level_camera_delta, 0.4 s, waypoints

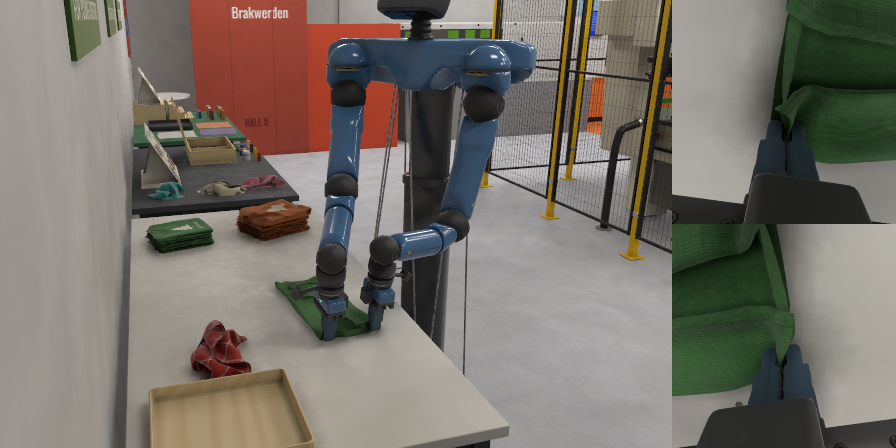R -22 784 1469, -5 99 11, 40 12 -91, 6. L 100 784 1525, -10 99 9, -40 -12 91, 6. Base. Camera 800, 0 31 95, 100 0 0

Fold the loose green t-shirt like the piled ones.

R499504501501500500499 L500502500500500500495 B500500500
